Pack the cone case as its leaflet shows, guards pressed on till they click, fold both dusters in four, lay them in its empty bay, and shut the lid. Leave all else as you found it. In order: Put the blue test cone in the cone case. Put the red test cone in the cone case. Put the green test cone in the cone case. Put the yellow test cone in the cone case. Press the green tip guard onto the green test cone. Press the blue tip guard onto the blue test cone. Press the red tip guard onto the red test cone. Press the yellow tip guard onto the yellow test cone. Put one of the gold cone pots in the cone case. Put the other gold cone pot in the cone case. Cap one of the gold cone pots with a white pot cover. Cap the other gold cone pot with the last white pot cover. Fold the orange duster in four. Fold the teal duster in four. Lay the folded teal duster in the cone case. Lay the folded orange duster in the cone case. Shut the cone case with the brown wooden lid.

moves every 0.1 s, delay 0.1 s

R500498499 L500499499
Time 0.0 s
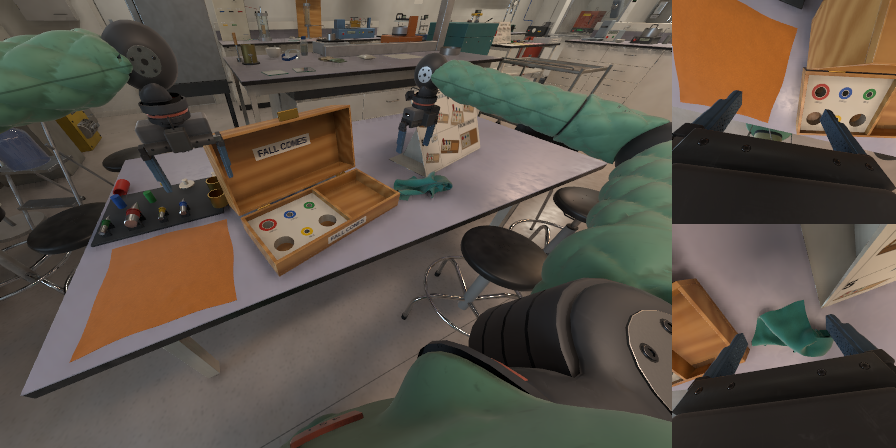C543 R567584434500600500587500549110e657547347 L429567353500600500587500549110e335528270 E471543

R507492495502499501500
R519483490505497503500
R528475485506496504500 L500498498
R530473484507496504500
R529473485507496504500
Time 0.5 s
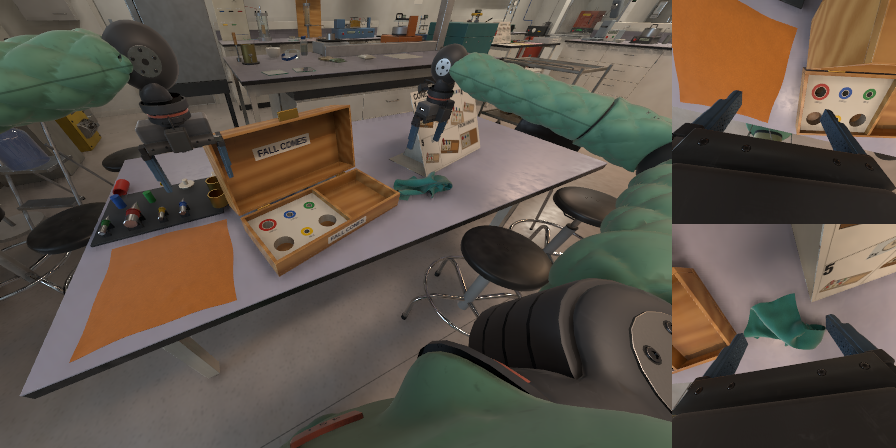C543 R577576430495600508585500553110e665549337 L429567353500600500587500549110e335528270 E471543

R529474486507496504500
R531476495507496504500
R534480509508496505500
R538482520508496506500
R539482523509495505500
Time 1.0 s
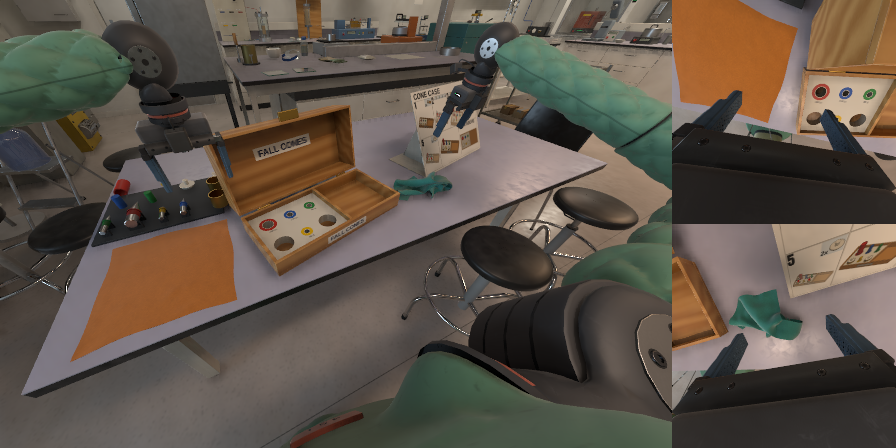C543 R594566432485597520581500559110e673553324 L429567353500600500587500549110e335528271 E471543

R539481523509495505500
R537481522509495505500
R537481522509496505500e502505496 Le502502504
R537482522509496505500e501505498
R539481523509496506500e500504499
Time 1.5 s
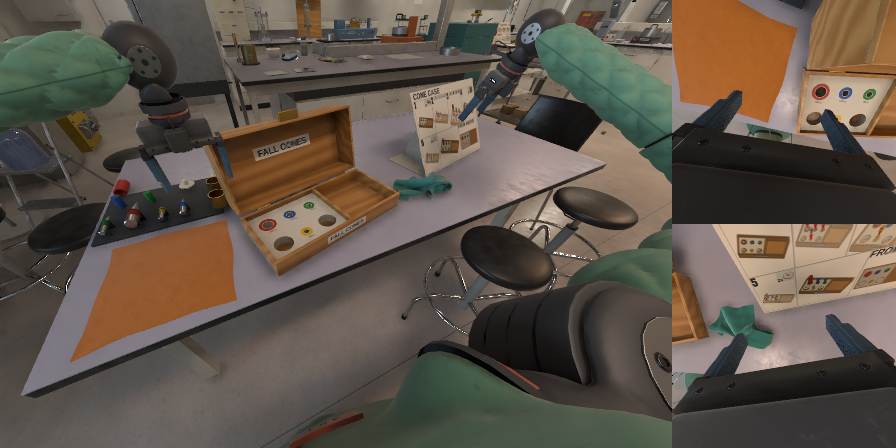C543 R614557444474591533575498566110e675556320 L428567353500600500587500549110e334529270 E471543

R538482523509495506500
R538481523509495505500
R538480522509496505500
R538480522509496505500
R538481522510496506500
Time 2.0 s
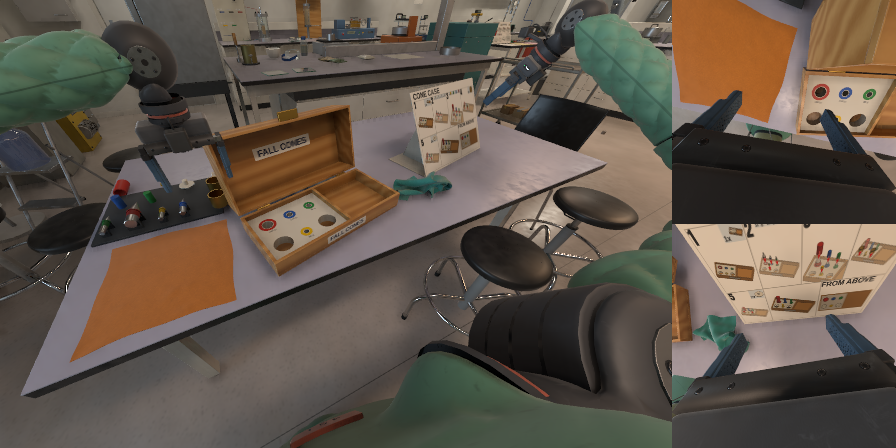C543 R633548456462582543570495571110e675556320 L428567353500600500587500549110e334529270 E471543

R528485516508497504500
R514492507
hold
hold
R499498498500500500500
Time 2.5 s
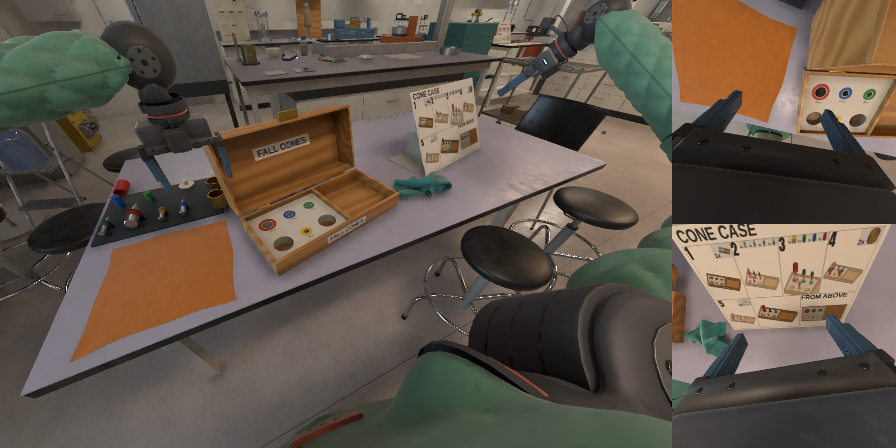C543 R641545461458577547568493573110e674555321 L428567353500600500587500549110e334529270 E471543

hold
R500498499 L495498498
L478497498499500499500
L460495498
L450495498498500499500
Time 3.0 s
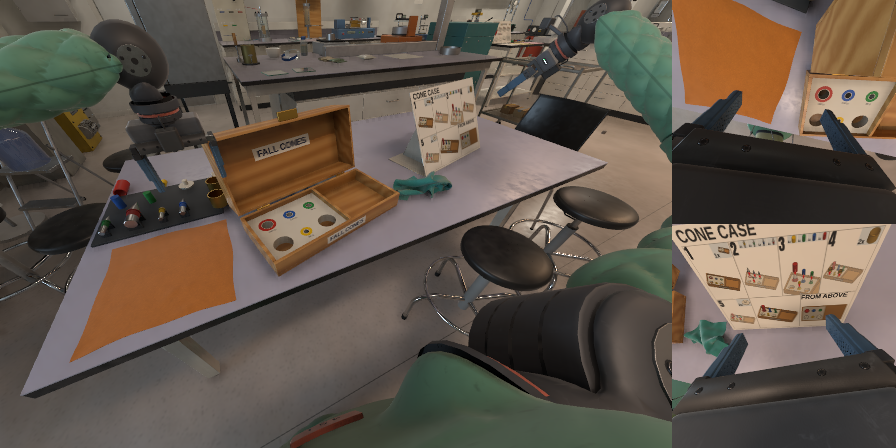C543 R641545461457577547568493573110e674555321 L420566353501600499587500549110e331530265 E471543

L449494498498500499500
L450495498498500499500e488505478
L452495500498500499500e491503482
L458499508497500498500e496505493
L465502517496500498500e502505506
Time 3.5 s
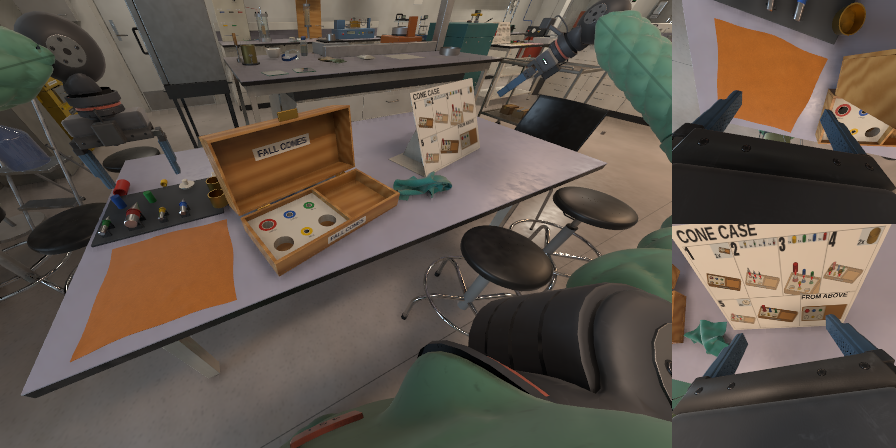C543 R641545461457577547568493573110e674555321 L396565354504600495587499549110e325533253 E471543

L468505522495500498500
L469505522495500498500
L469505521495500497500
L472504519496500498500e508497516
L483502511498500499500e506493510
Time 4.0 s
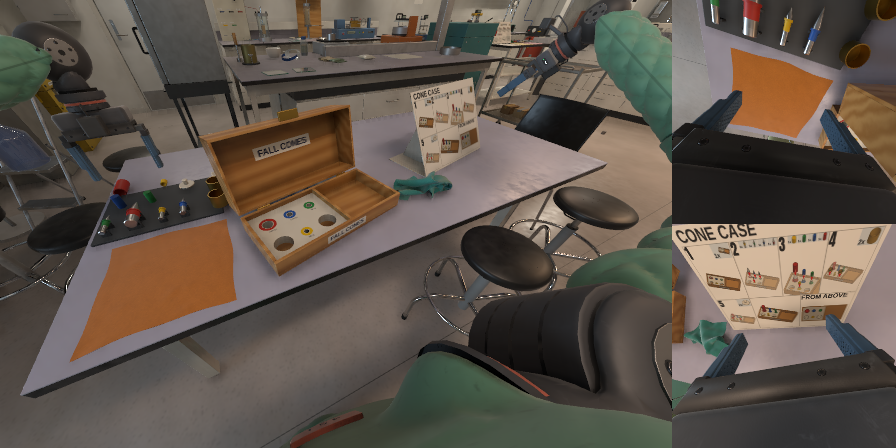C543 R641545461458577547568493573110e675555321 L380568365509599485587500549110e327534258 E471543

L494499503
hold
hold
hold
L499499499
L499498498
